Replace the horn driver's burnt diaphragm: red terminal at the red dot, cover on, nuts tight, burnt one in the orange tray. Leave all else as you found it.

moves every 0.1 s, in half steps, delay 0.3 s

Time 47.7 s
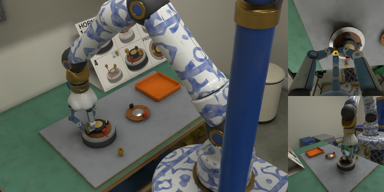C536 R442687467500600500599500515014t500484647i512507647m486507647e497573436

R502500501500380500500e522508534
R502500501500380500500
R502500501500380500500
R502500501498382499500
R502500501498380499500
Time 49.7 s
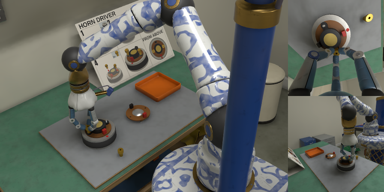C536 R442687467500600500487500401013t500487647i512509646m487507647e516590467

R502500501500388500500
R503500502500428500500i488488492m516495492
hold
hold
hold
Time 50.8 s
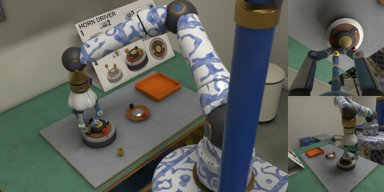C536 R442687467500600500577500437015t500485647i512509647m485508647e519599474

R500500500500620500500t500495500i504502500m497501499
R500498500500620500500t500496500e488472476
R500498500500620500500i502500500m499501500
R500500500500620500500
R498500499500620500500
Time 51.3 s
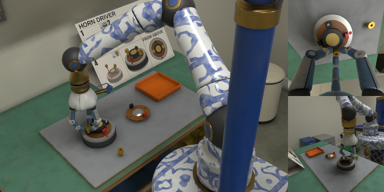C536 R442687468500600500482500402023t500481647i516511646m482509647e516591468

R500498500500620500500e484476471
R500498500500620500500
R500498500500620500500
R500500500500620500500e484480471
R500500500500620500500
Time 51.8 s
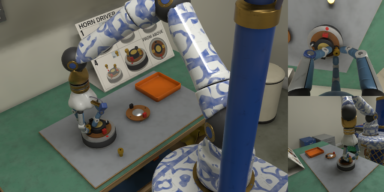C536 R442687467500600500404500472025t500479647i517510646m482510647e512584461

R500500500500620500500
R500498500500620500500
R500498500500620500500e484486471
R500498500500620500500
R501500498500618500500
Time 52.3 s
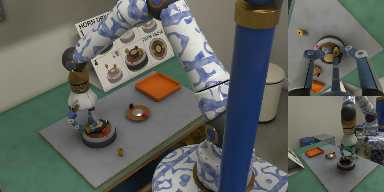C536 R442687467500600500433500574025t500479647i517510646m482510647e507578452

R501500498501620498500
R500500500501620498500e483492473
R500500500500620500500
R500498500500620500500
R500498500500620500500
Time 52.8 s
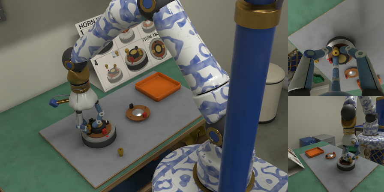C536 R442687467500600500537500593025t500479647i517510646m482510647e502575444

R500500500501618498500
R500500500501612498500e485498477
R498500499501570498500
R500500500500526500500
hold
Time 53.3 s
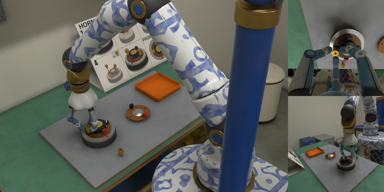C536 R442687468500600500600500510025t500479647i517510646m482510647e498573436

hold
R501498498500498500500t500503500i498499500m503499500
R500498500500496500500t500506500i496498500m505498500
R500500500
R500500500500496500500t500506500i496498500m505497500
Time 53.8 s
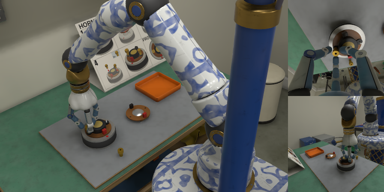C536 R442687468500600500599500488025t500480647i517510646m482510647e497573435

Rt500501500i496497500m505497500
R502500501500488500500t500500499i498499500m500500499
R502500501500448500500t500506497i495497497m506497496
R500500500500406500500t500511495i491495494m511494493
R500500500500386500500t500514494i488492493m515492492
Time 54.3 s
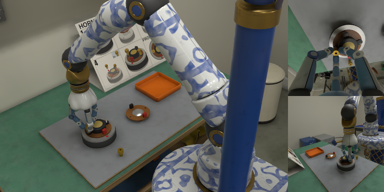C536 R442687467500600500600500492015t500484648i513508647m486508648e497573435

R503500500500380500500
R503500500499380502500e522506534
R502498501499380502500
R502498501500380500500i488493493
R502500501500380500500
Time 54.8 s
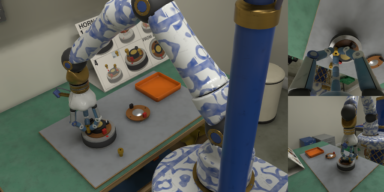C536 R442687467500600500568500573013t500486647i512507646m487507646e500574440

R502500501500380500500e519512534
R503500502500380500500
R502500504500380500500
R500500503498380499500
R500500503498380499500e519520534
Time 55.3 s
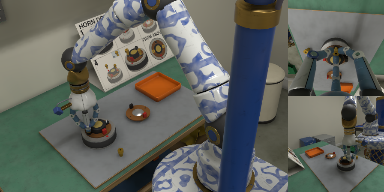C536 R442687467500600500465500594013t500486647i512507646m487507646e505576448

R500500503500380500500
R502500501500382500500
R500500503500382500500e519524534
R500500503500380500500
R500500503500380500500
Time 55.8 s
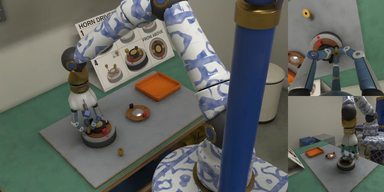C536 R442687467500600500401500511013t500486647i513507646m488507646e510580456

R500500500500380500500i487492492m512491493
R500500500498380499500e518532533
R500500500498380499500
R502500501500380500500
R502500501500380500500
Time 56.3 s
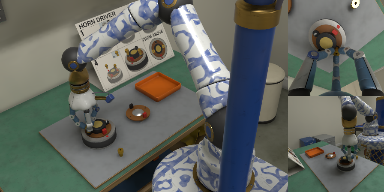C536 R442687467500600500446500416013t500487647i513508646m487508646e514586464

R502500501500380500500e513534527
R502500501500380500500
R502500501500390500500i489491493m515493492
R502500501500430500500
R502500501500474500500
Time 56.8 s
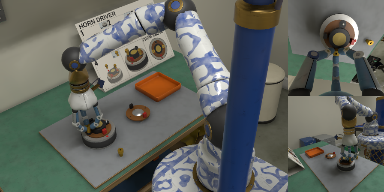C536 R442687467500600500551500414013t500487647i511509645m486507647e518595472

R503500500
hold
Rt500508496i492493495m512494494
Rt500503499i497498499m504498499
R502500501500512500500t500499500i500501500m499500500
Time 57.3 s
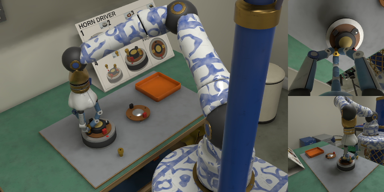C536 R442687467499600500582501443013t500486647i511508645m486507647e519599474

R502500501500552500500t500499500i501501500m499501500e496492495
R501500498500596500500t500498500i502501500m499501500
R501500498500616500500t500498500i502501500m499501500
R498500499500620500500t500496500i504502500m497501499e487470478
R500500500500622500500i502501500m497501499
R500500500500620500500t500497499m499500499
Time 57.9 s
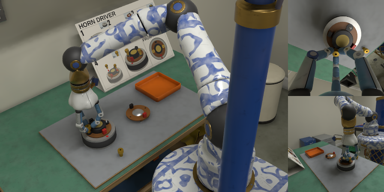C536 R442687468499600500556501417017t500484647i513509646m484509648e519596473

R501498498500620500500t500498500i501500501
R500498500500620500500t500499500i502500501m501500500e485476474
R500498500500620500500
R500500500500620500500
R500498500500620500500
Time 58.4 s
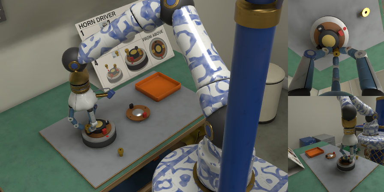C536 R442687467500600501451500413024t500480647i516510646m481510647e515588466

R500498500500620500500e483480473
R500500500500620500500
R500500500500620500500
R498498499500620500500
R500498500500620500500
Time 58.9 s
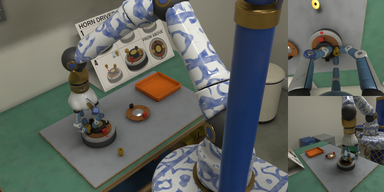C536 R442687467500600500400500505025t500479647i517510647m482510647e510581458

R500500500500620500500e486486472
R500500500500620500500
R500500500500620500500
R500498500503620500500
R501498498501618498500e486490472
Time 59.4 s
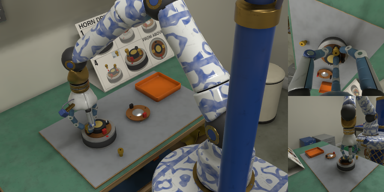C536 R442687467500600499461501592025t500479647i517510647m482510647e505577449

R501500498500620500500
R500500500500620500500
R500498500501620498500
R500500500501620498500
R500500500500612500500
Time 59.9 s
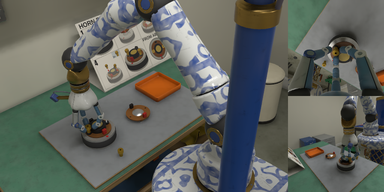C536 R442687467500600499565501576025t500479647i517510647m482510647e501574442

R500500500502570501500e494498488
hold
hold
hold
Rt500503500i497498500m502499500
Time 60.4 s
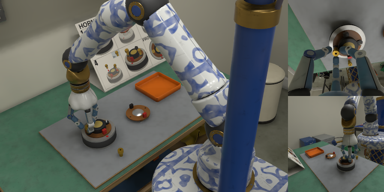C536 R442687467499600500600501490025t500479647i517510647m482510647e497573435

R500498500500498500500t500505500i496497500m504498500
R500500500500496500500t500505500i495497500m504498500
Rt500505500i495497500m504497500
R500500500500496500500t500505500i497499500m504497500
R501500498500488500500t500503499i496498498m503498499
R501500498500448500500t500506496i491495494m508495495
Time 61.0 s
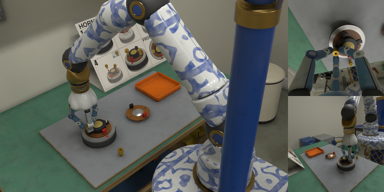C536 R442687468499600500600501490017t500484647i514508647m485509647e497573435

R500500500498406499500t500510494i486492491m513493492
R500500500500386500500t500512494m514493492
R501498498500380500500
R503498500500380500500t500511495e521506533
R503498500500380500500
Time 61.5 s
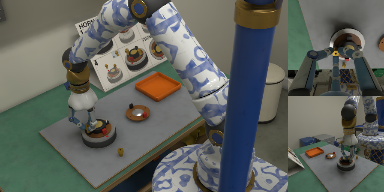C536 R442687468500600500596500527013t500485647i512507646m487507646e498573437

R503498500499380502500
R503498500498380499500
R503498502498380499500
R503498502500380500500e521514535
R503498502500382500500
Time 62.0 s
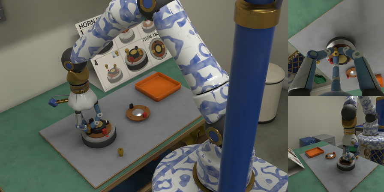C536 R442687467500600500519500598013t500486646i512506646m487507646e503575445

R503498502500382500500
R503498502500380500500
R502498504498380499500e521522535
R502500504498380499500
R502500504500380500500
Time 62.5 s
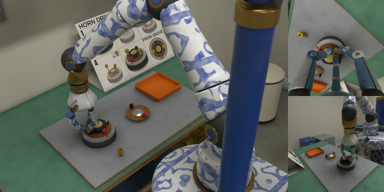C536 R442687467500600500421500561013t500486646i513506646m487508646e508578453

R500498503500380500500
R500498503500382500500e519528534
R500500503500382500500
R500500503500380500500
R500498503500380500500
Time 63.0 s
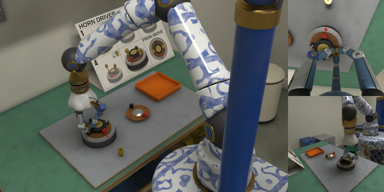C536 R442687467500600500410500456013t500486646i513507646m487508646e512584461

R500498503500380500500e516534529
R499500502500380500500
R500500500500380500500
R500498500500382500500
R502498501500390500500e509532522
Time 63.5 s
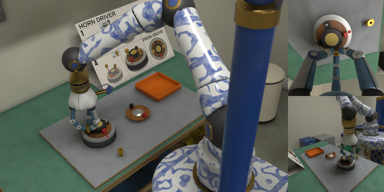C536 R442687467500600500498500400013t500487646i512508646m487508646e517592469

R502500501500428500500
hold
hold
hold
Rt500505498i494496497m508496496
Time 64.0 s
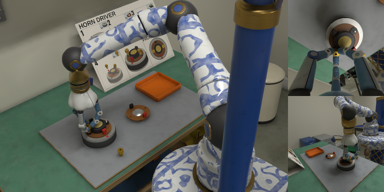C536 R442687468500600500581500441012t500487646i511507646m486508647e519600475

R500498500500510500500t500501500i500500501m501500500
R500498500500552500500t500499500i501501500m499500500
R500500500500596500500t500499500i501501500m499501500
R501500498500616500500t500498499i501501499m498500499e490472480
R500500500500620500500t500497499i502501499m498500499
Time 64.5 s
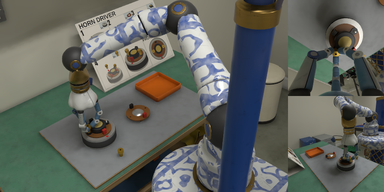C536 R442687468500600500577500437015t500486647i512508647m485509647e519599475

R500500500500620500500t500496499i503502499m497501499
R500498500500620500500t500497500m498501500e486470475
R500498500500620500500i501501500m499500500
R500500500500620500500i501500501
R498500499500620500500t500499501i501500501e483474473
